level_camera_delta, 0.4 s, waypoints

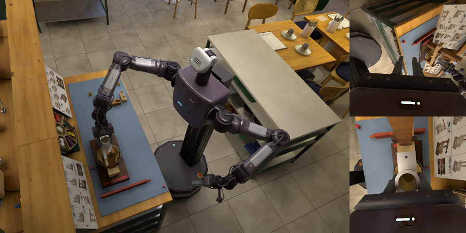R -231 1262 735, 14 94 -31, -92 0 -40, 52. L 288 1280 528, -69 69 19, -72 -68 -13, 23. Base. Camera 1490, 11 79 61, 99 -13 0

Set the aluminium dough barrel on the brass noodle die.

R500517501500500500490 L500500500 B500500500
